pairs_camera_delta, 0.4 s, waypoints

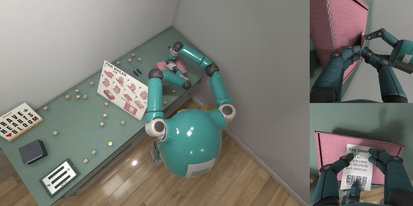R 132 -349 1524, -15 26 95, 85 -45 26, 35, tips 0 -27 146, 12 25 146, -12 25 147. L 156 -282 1481, -32 -63 70, -9 -72 -69, 0, tips 0 6 146, 12 -7 147, -12 -9 146. Base. Camera 2133, 12 -40 -91

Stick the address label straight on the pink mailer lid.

R: position x=-2 y=+6 z=+13 rotation rx=+0.8 ry=-0.4 rz=+0.3 grip=-1 thumb thumb_x=+0 thumb_y=+0 thumb_z=+0 index index_x=+0 index_y=+1 index_z=+1 middle middle_x=+0 middle_y=+1 middle_z=+0 | L: position x=+0 y=+0 z=+0 rotation rx=-0.1 ry=+0.2 rz=-0.1 thumb thumb_x=+0 thumb_y=-7 thumb_z=-3 index index_x=+0 index_y=+5 index_z=-2 middle middle_x=+0 middle_y=+3 middle_z=-1 | base forward=+0 left=+0 turn_left=+0.0
